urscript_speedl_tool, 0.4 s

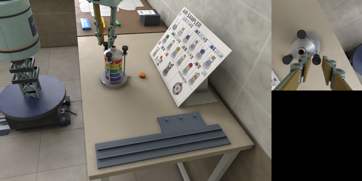R -98 444 815, 0 100 0, -92 0 40, 34. Base. Camera 632, 4 66 75, 100 -7 0

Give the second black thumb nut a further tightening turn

speedl(in_tool([0.000, 0.000, 0.000, 0.00, 0.00, -0.01]), a=5)
rq_move(235)
set_base([0.000, 0.000, 0.000])
